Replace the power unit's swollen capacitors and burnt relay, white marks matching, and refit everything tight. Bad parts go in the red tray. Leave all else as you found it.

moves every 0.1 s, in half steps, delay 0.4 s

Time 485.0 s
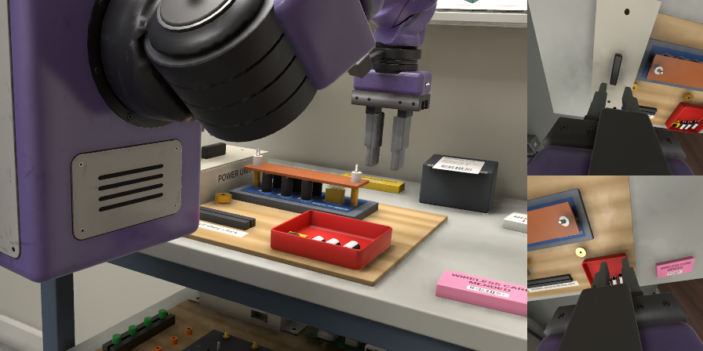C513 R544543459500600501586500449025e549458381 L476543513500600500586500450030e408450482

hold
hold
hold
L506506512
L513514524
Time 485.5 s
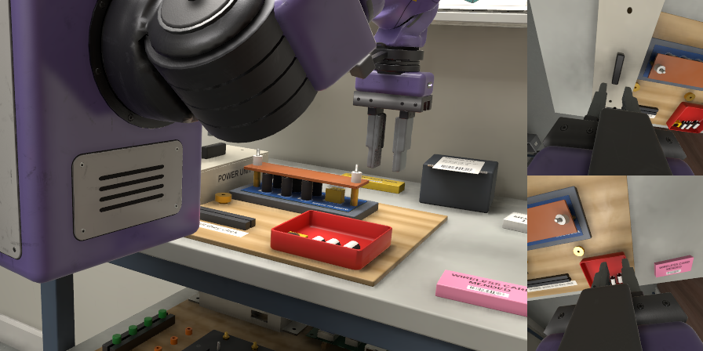C513 R545543459500600500586500449025e549458381 L476543513499600500586501450030e408450482

L519532535
R500500500 L520546538
L515552527
L507544515
L502528504
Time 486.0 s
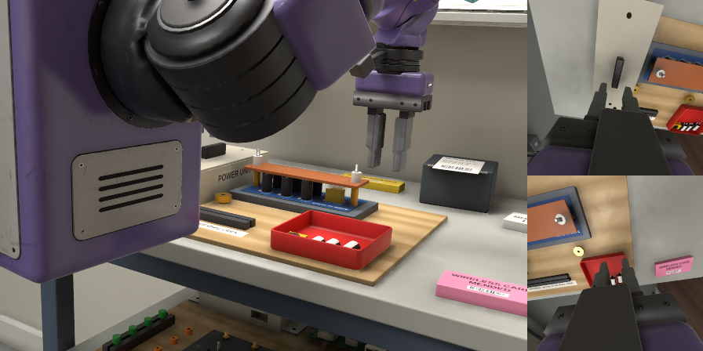C513 R545543459500600500586500449025e549458381 L478545516499600500586500450030e411452484

hold
hold
hold
hold
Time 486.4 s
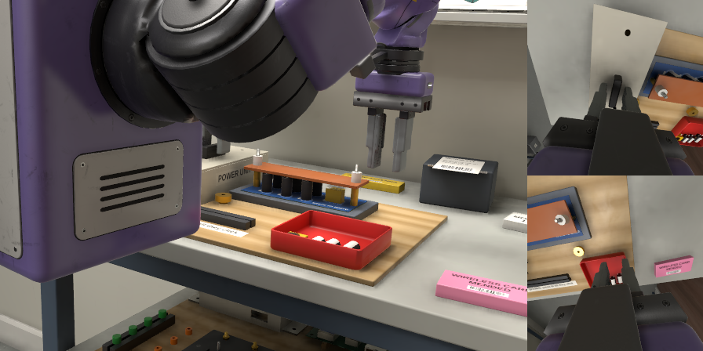C513 R545543459500600500586500449025e549458381 L480553519499600500586501450030e415457487

hold
hold
L498500499500500500470
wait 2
L500500500
L500492500
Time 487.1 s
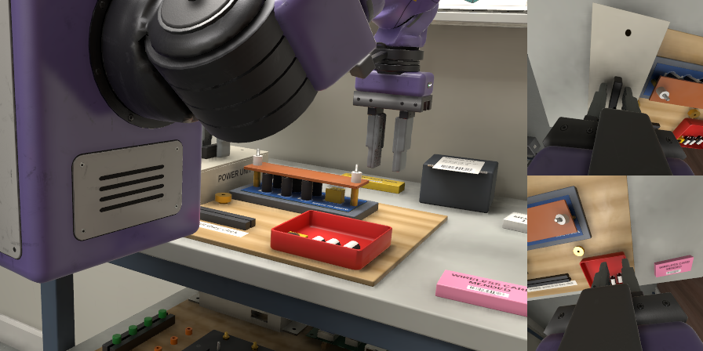C513 R545543459500600500586500449025e549458381 L480554519499600500586501450030e415457487

L500478500
L500454500
L500426500
L501406498e476472481
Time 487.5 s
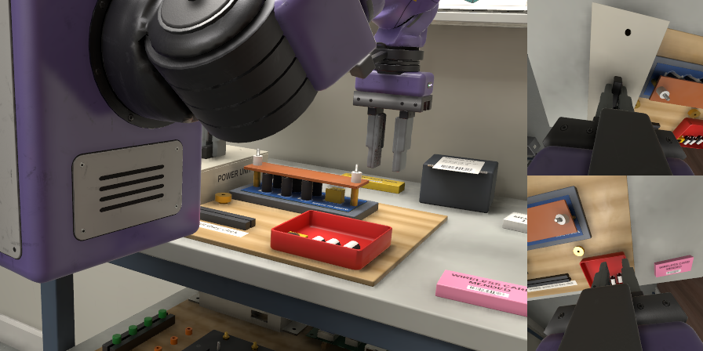C513 R545543459500600500586500449025e549458381 L479554519500600500586500450013e415457487

L501394498e475472480
L512408494500512500500
L528436488500532500500
L548468477500554500500
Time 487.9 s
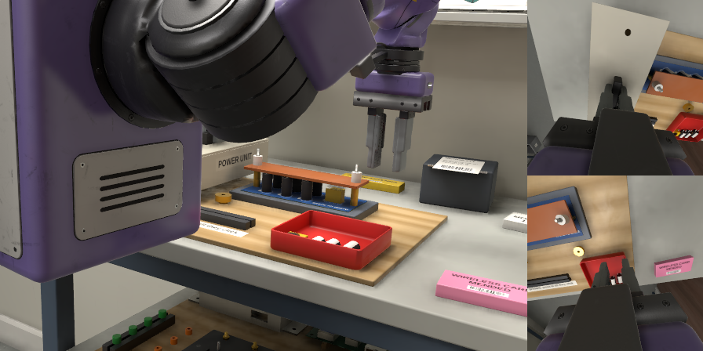C513 R545543459500600500586500449025e549458381 L479543519499600500586501449013e412453484

L561486472500568500500
L569496467500574500500
L569498467500576500500
L569500467500578500500e544532514
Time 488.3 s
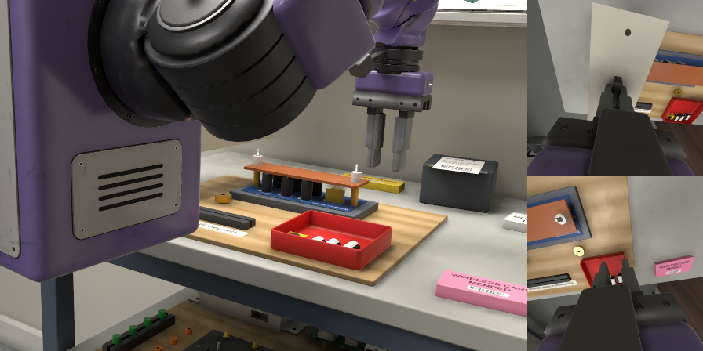C513 R544543459500600500586500449025e549458381 L482531518500600500580500440013e410450482

L569500467500578500500e542534512
L570500466500578500500
L569500467500576500500
L570498466498576499500
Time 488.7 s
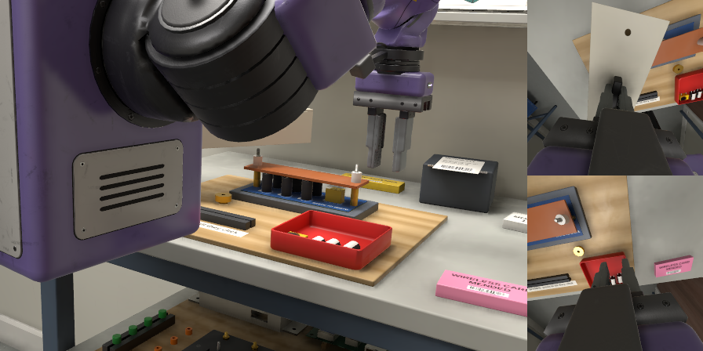C513 R545543459500600500586500449025e549458381 L495530512499600500541501409013e419455484

L570498466499576497500
L566500468499574497500
L559502471501568498500
L545514478500552500500
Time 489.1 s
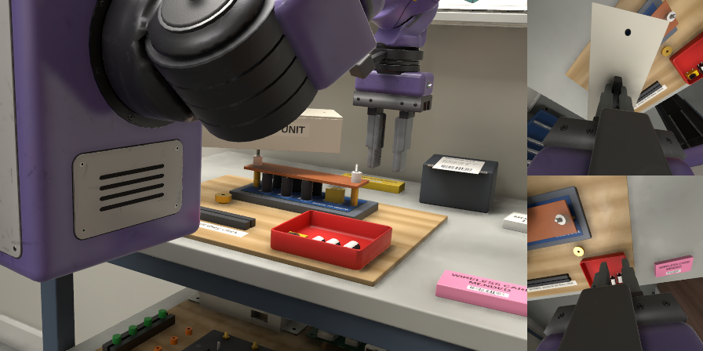C513 R545543459500600500586500449025e549458381 L507530506499600500494500400013e428461485

L527532485500530500500e524532504
L511550495500512500500
L503560499
L499558502
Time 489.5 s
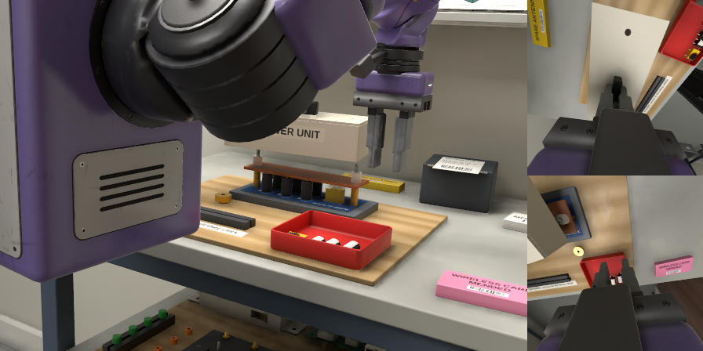C513 R545543459500600500586500449025e549458381 L518531501500600500454500411013e436467483

L498552499
L498538499
hold
hold
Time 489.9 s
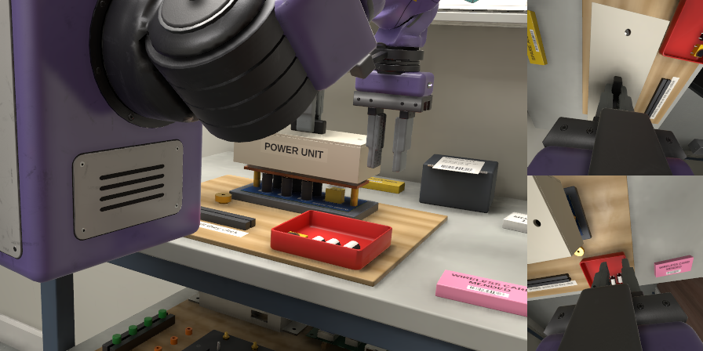C513 R545543459500600500586500449025e549458381 L520540500500600500449500414013e438472485

hold
hold
hold
hold
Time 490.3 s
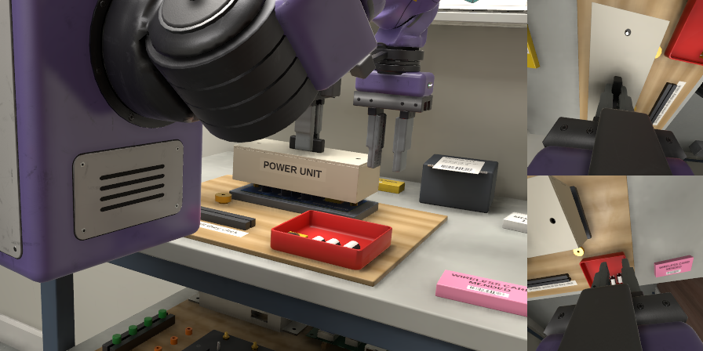C513 R545543459500600500586500449025e549458381 L520546500500600500450500414013e439473486

L500500500
L500504500
L500508500
L498510499
L498510499
L498510499
L500510500
L500512500
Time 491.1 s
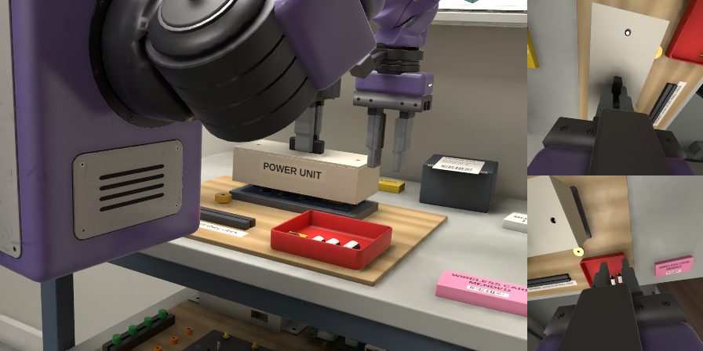C513 R545543459500600500586500449025e549458381 L520547500500600500450500414013e439474486

L500510500
L500506500
hold
hold
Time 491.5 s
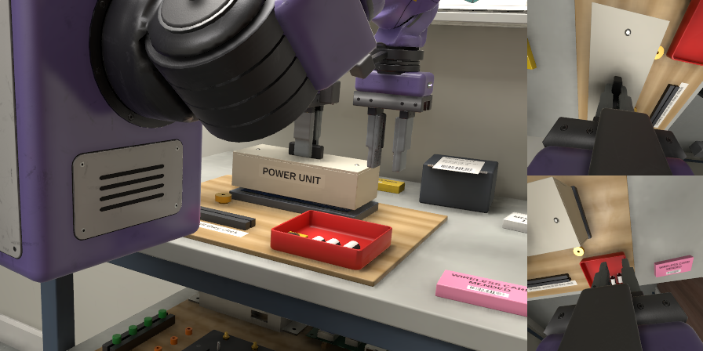C513 R545543459500600500586500449025e549458381 L519548500500600500450500414013e439474486

hold
R500498500500502500512 L498500499500500500524
hold
hold
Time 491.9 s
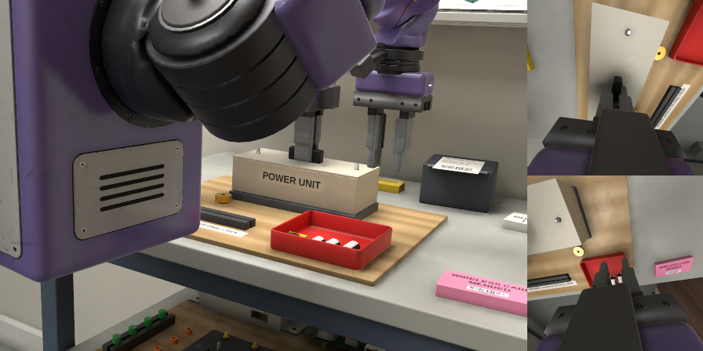C513 R545543459500600500586500449025e549458381 L520550500500600500450500414013e439475486

L500500500
L500492500
L500480500
R493500503 L496468499500494500500
